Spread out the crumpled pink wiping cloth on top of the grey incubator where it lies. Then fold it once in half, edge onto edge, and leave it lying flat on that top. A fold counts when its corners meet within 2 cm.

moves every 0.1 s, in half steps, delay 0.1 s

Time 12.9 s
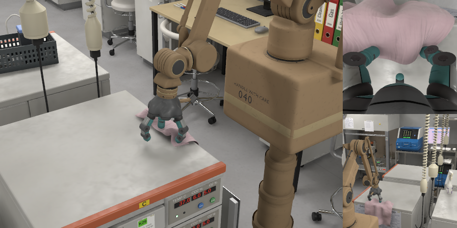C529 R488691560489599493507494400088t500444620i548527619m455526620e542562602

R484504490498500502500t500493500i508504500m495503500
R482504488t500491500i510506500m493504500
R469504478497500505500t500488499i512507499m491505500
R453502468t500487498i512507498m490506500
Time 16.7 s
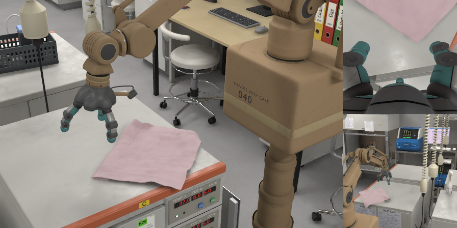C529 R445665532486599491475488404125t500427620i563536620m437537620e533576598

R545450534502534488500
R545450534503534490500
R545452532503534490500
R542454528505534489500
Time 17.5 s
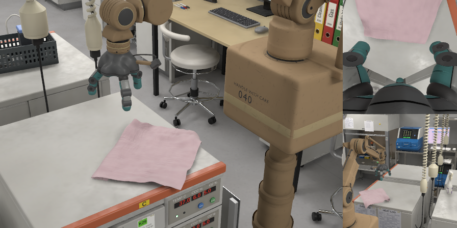C529 R461648543497600500433498425125t500427620i563536620m437537620e543558605

R507492507503516495500
hold
hold
hold
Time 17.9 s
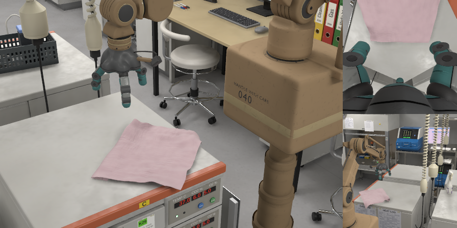C529 R461647544499600501428500430125t500427620i563536620m437537620e543558605

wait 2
R500512500e500514500
R502530500e500530500
R502544500e500544500
R500552500e498548500
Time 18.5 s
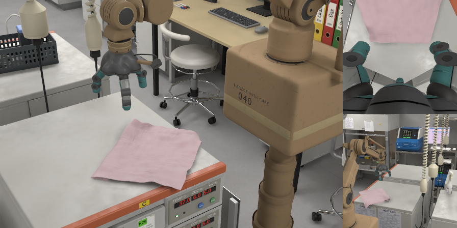C529 R462651544499600501428500430125t500427620i563536620m437537620e543563605

R500552502e496548499
R500548502e498546500
R500544500e500546500
R500538500e500544500
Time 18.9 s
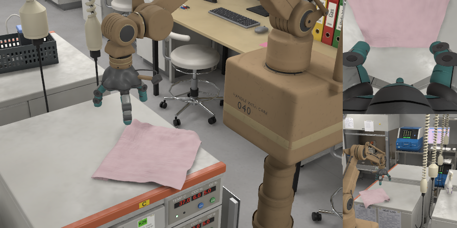C529 R462662544499600501428500430125t500427620i563536620m437537620e543573605

R500526500e503536504
Re502520502
R502502502
R502500502
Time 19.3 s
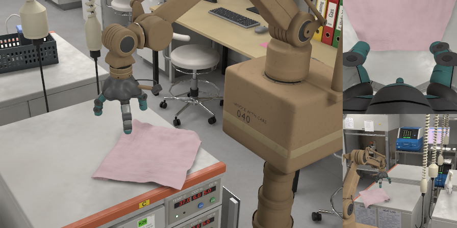C529 R461666544499600501428500430125t500427620i563536620m437537620e543578605

hold
hold
R510500499500490498500t500502500i498499500m501499500
R520500497499480496500i497499501m502499501
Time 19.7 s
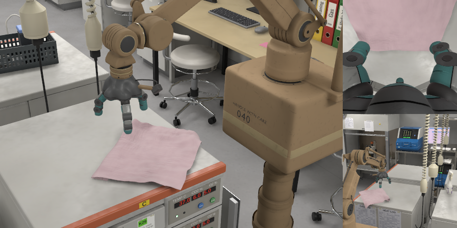C529 R462667544499600501429500430125t500427620i563536620m437537620e543578605

R533502493499474496500t500508501i490494502m510494502
R545502492497472496500t500502500i499499500m502499500
R559502488497470496500t500504501i495497501m505497501
R569502486497468494500t500498500i503502499m497502499
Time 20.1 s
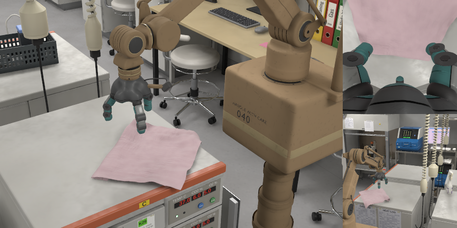C529 R471667542502600500446501416114t500432620i558533621m442534621e547575606

R575502485499466494500
R575502485497466494500t500498499
R577504485497464494500
R577502485497462494500
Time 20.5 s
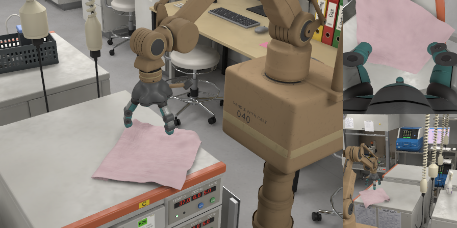C529 R485668540505600499465501406118t500430620i560535620m440535620e553571606

R577502485497462494500
R575504485495464495500
R569510486495466495500
R559514488495466495500
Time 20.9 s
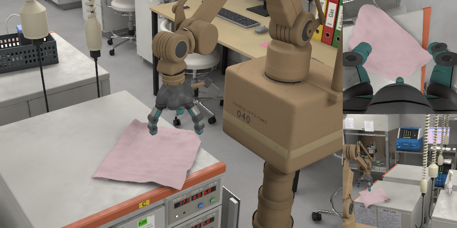C529 R501669536508600499492499400119t500430620i560535620m439535620e559567606

R543520492495466497500
R531528494495468497500
R520532497495472495500
R512536498495474495500
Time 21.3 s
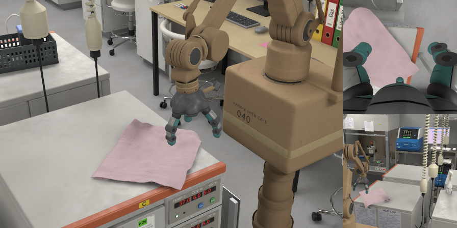C529 R509674535511599498516496401119t500430620i560535620m439535620e562566605

R506536499497478496500
R502538500498484498500
R500538500
R500536500
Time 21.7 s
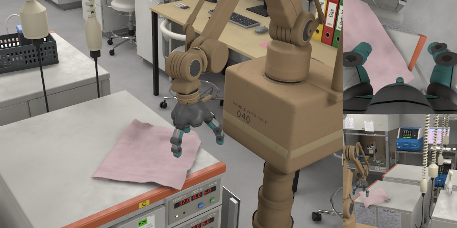C529 R510682534514599497530493405119t500430620i560535620m439535620e559570602

R500530502500500500500
R500520502
R500510500
hold
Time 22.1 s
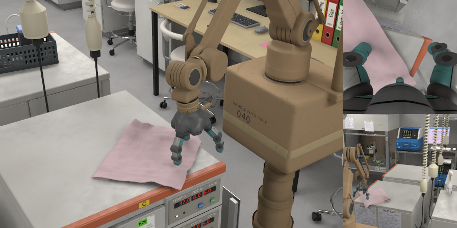C529 R510688534514599497530493405119t500430620i560535620m439535620e557573599

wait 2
R500502502
R500506502
R500510500
R500512500
